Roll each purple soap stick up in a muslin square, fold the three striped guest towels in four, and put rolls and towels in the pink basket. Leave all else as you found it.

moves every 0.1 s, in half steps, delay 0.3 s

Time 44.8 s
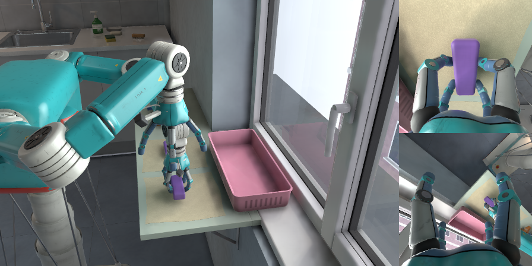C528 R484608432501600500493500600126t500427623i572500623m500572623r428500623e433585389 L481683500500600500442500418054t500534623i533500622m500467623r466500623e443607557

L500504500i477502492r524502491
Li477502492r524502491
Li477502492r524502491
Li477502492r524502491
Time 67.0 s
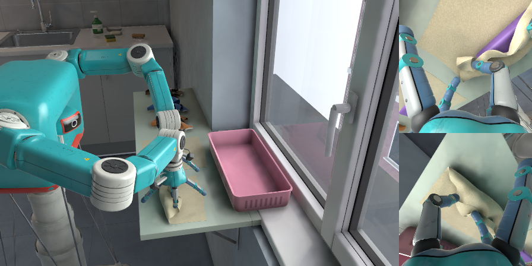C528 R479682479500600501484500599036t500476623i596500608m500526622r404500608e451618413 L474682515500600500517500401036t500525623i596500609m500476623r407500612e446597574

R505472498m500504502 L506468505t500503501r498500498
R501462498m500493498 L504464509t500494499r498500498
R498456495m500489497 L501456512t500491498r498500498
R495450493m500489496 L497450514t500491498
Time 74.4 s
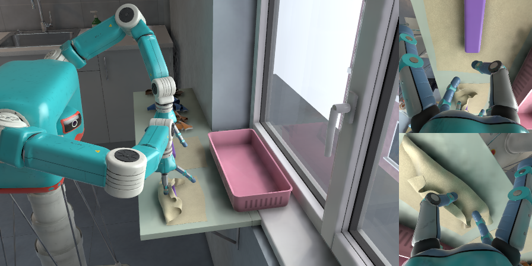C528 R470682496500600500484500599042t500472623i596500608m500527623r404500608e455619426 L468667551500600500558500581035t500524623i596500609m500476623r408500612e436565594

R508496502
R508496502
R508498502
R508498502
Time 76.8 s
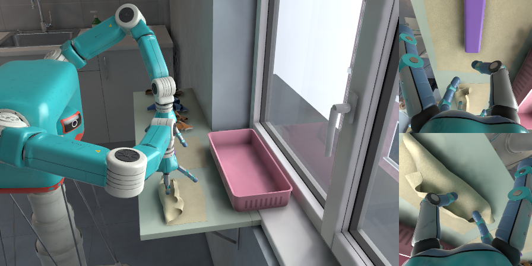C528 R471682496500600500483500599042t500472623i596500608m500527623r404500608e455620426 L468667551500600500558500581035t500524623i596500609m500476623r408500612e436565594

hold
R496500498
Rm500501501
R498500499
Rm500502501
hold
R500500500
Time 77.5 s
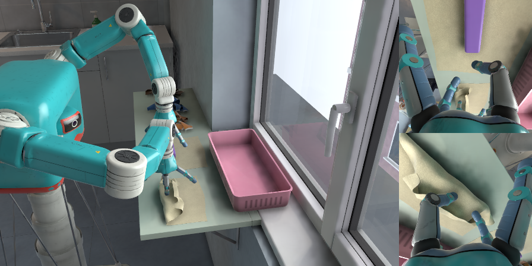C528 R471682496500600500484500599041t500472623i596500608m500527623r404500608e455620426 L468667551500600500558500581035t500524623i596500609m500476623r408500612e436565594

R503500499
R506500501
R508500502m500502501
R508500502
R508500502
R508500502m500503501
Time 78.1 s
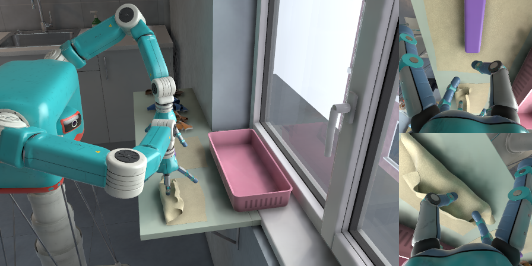C528 R472682496500600500484500599042t500472623i596500608m500527623r404500608e455620426 L468667551500600500558500581035t500524623i596500609m500476623r408500612e436565594

R509500500
R509500500
R508500502
R510500503
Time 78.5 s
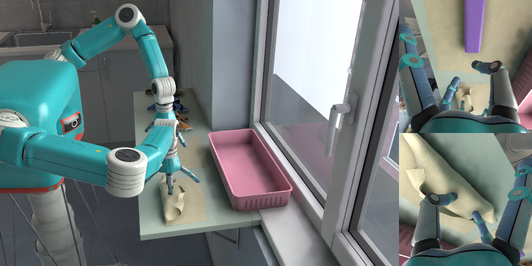C528 R474682497500600500483500599042t500472623i596500608m500527623r404500608e455620427 L468667551500600500558500581035t500524623i596500609m500476623r408500612e436565594

R511500501
R511500501
R511500501
R508500502
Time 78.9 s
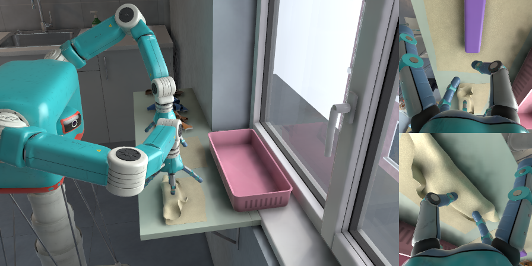C528 R476682497500600500483500599042t500472623i596500608m500528623r404500608e455620428 L468667551500600500558500581035t500524623i596500609m500476623r408500612e436565594

R508500502
R508500502
Rm500502502
R503500499
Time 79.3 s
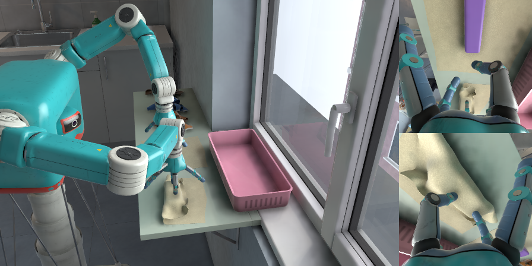C528 R478682497500600500483500599043t500472623i596500608m500528623r404500608e456620429 L468667551500600500558500581035t500524623i596500609m500476623r408500612e436565594

hold
Rm500501501
hold
hold
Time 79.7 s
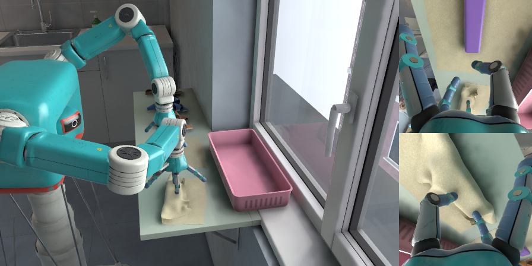C528 R479682498500600501483499599043t500472623i596500608m500528624r404500608e456620429 L467667551500600500558500581035t500524623i596500609m500476623r408500612e436565594

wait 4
Rm500501500
hold
hold
R498498499498502499500
R498494499498504499500
R501490498500508500500
R505490498500512500500
R510494498500512500500m500499499
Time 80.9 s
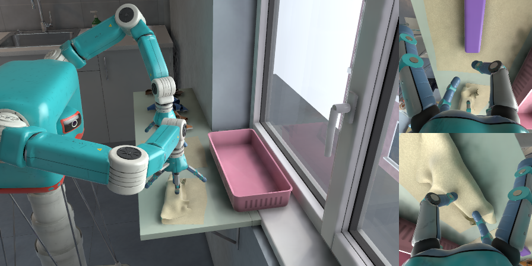C528 R479682497500600500484500599043t500472623i596500608m500528623r404500608e456620429 L468667551500600500558500581035t500524623i596500609m500476623r408500612e436565594

R509498500500510500500
R506502501500506500500
R500506500
R498504499
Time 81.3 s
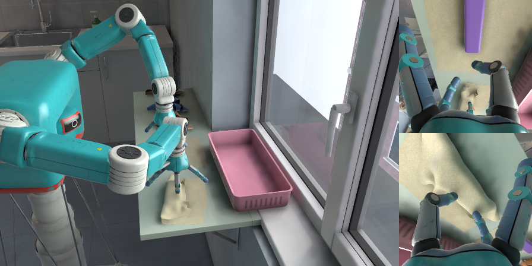C528 R481681497500600500493500600043t500472623i596500608m500528623r404500608e456619429 L468667551500600500558500581035t500524623i596500609m500476623r408500612e436565594

R498502499
Rm500500501
hold
hold
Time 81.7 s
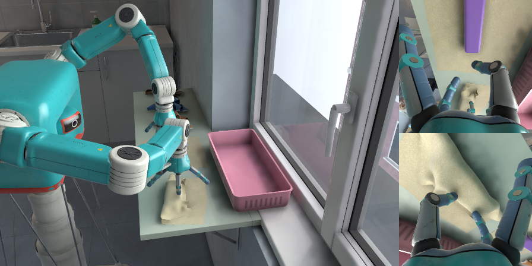C528 R481682497500600500494500600042t500472623i596500608m500527623r404500608e456620430 L468667551500600500558500581035t500524623i596500609m500476623r408500612e436565594

Rm500501501
hold
R501502498
R503502499
R507502499
R509502500m500502501
R507502499
R505502498m500501500
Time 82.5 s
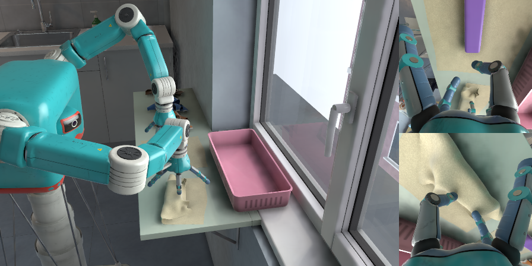C528 R482682497500600501494499600041t500472623i596500608m500527623r404500608e456620430 L467667551500600500558500581035t500524623i596500609m500476623r408500612e436565594

R507498499
R506498501
R506498501
R506500501
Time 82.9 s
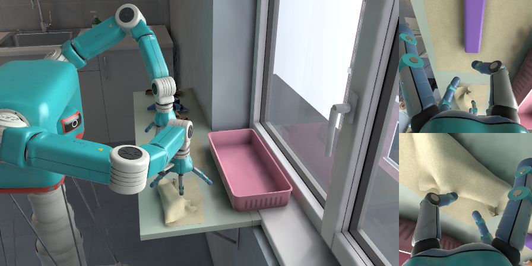C528 R484683497500600500494500600043t500472623i596500608m500528624r404500608e456621431 L468667551500600500558500581035t500524623i596500609m500476623r408500612e436565594

R506500501
R506500501
R504498500
R503498499
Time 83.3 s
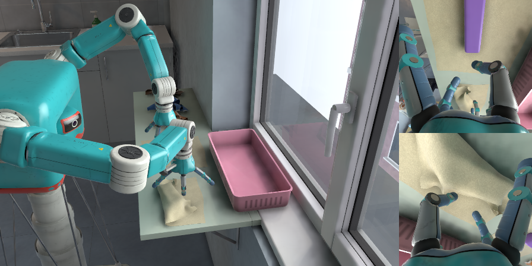C528 R486684497500600500494500600042t500472623i596500608m500528623r404500608e456621432 L468667551500600500558500581035t500524623i596500609m500476623r408500612e436565594

R500498500
hold
hold
R498492499
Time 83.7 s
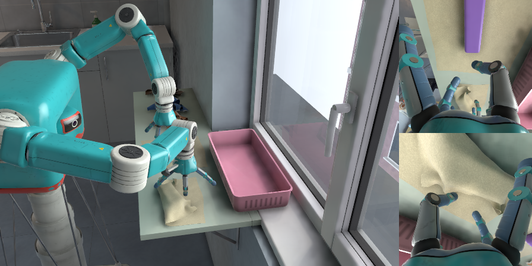C528 R487684497500600500494500600042t500472623i596500608m500528623r404500608e456621432 L468667551500600500558500581035t500524623i596500609m500476623r408500612e436565594

R496488498500498500500
R496482498501494498500
R496478498501492498500
R495478497500492500500
R494478499499492502500
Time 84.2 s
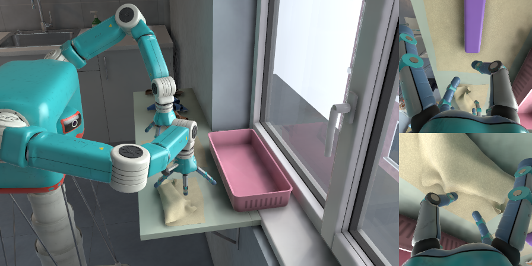C528 R486683497500600500493500600042t500472623i596500608m500528623r404500608e456620432 L468667551500600500558500581035t500524623i596500609m500476623r408500612e436565594

R495478497500492500500
R493480496500492500500
R489480495500486500500e502480492
R487480494500478500500e502480492
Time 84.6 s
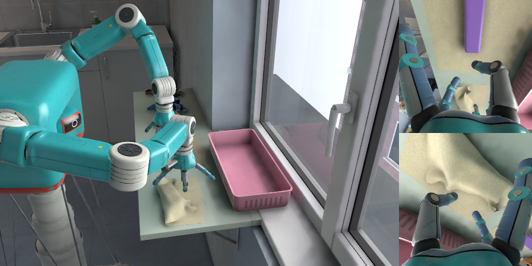C528 R486678497500600500487500599042t500472623i596500608m500528623r404500608e456618431 L468667551500600500558500581035t500524623i596500609m500476623r408500612e436565594

R487480494500470500500e500488491
R486480493500466500500
R484480492500466500500
R481482493500466500500
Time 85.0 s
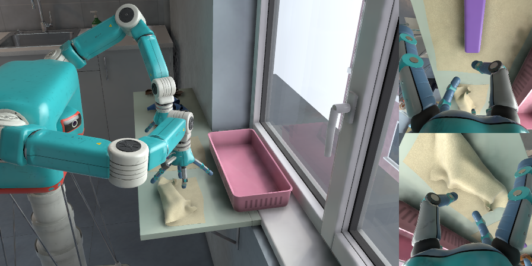C528 R484675496500600500473500596042t500472623i596500608m500528623r404500608e456614428 L468667551500600500558500581035t500524623i596500609m500476623r408500612e436565594

R481482493500464500500
R482482491500464500500
R482482491500466500500
R482482491500466500500
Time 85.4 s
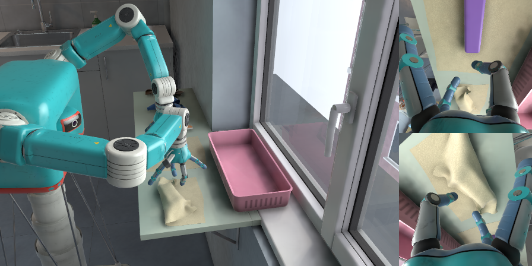C528 R480671494500600500449500586042t500472623i596500608m500528623r404500608e456612425 L468667551500600500558500581035t500524623i596500609m500476623r408500612e436565594

R486486493500472500500
R491490496500482500500
R494494499499492502500
hold
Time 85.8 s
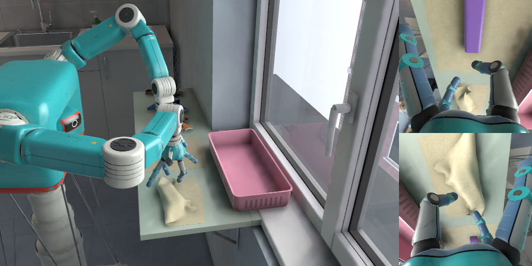C528 R477668492500600501428500569042t500472623i596500608m500528623r404500608e455610423 L468667551500600500558500581035t500524623i596500609m500476623r408500612e436565594

R498498499500500500500
hold
hold
Rt500494503i497500503m500506502r503500503
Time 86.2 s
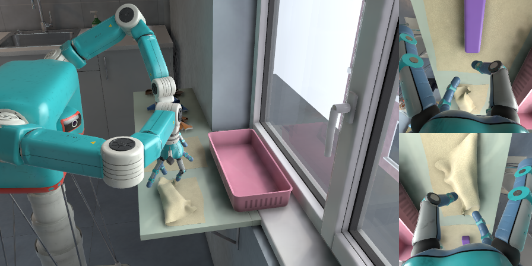C528 R476667492500600500424500565042t500472623i596500608m500528623r404500608e455610422 L468667551500600500558500581035t500524623i596500609m500476623r408500612e436565594

Rt500480505i490500508m500520504r510500508
Rt500465502i482500512m500535502r519500512
Rt500465498i479500512m500538498r521500512
Rt500472495i484500508m500528495
Rm500515496r508500504
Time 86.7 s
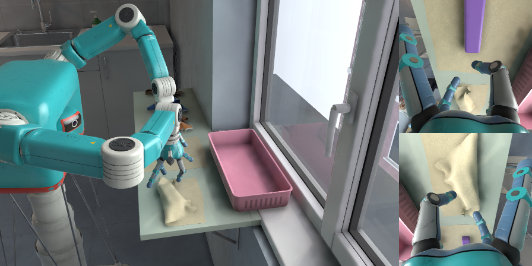C528 R476667492500600500424500565064t500461627i592500613m500538627r408500613e455610422 L468667551500600500558500581035t500524623i596500609m500476623r408500612e436565594

Rt500494498
Rt500498500
hold
R497496501500498500500t500505500i495500500m500496500r505500500
